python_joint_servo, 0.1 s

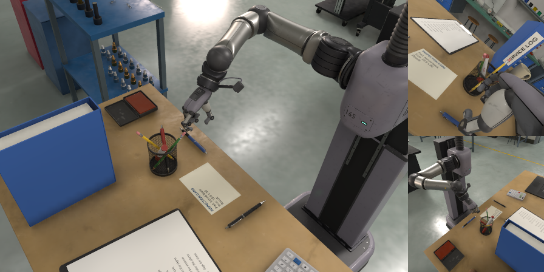R joints 103 90 81 120 -101 -57 40, 463 -277 100, 1 21 -98, 100 -5 0, 26, tips 14 13 91, 13 66 91, 6 36 62, -8 34 55. Torso joints 727. Camera 944 318 844, -45 -54 -71, -79 62 3
arm.servo_j([1.806, 1.577, 1.407, 2.094, -1.758, -0.994, 0.699])
arm.gripper.move(0.026)
arm.move_thumb(0.014, 0.013, 0.091)
arm.move_index(0.013, 0.066, 0.091)
arm.move_middle(0.006, 0.036, 0.062)
arm.move_ring(-0.008, 0.034, 0.055)
torso.move(0.727)

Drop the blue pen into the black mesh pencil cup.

arm.servo_j([1.766, 1.551, 1.358, 2.181, -2.005, -1.041, 0.768])
arm.move_thumb(0.013, 0.012, 0.091)
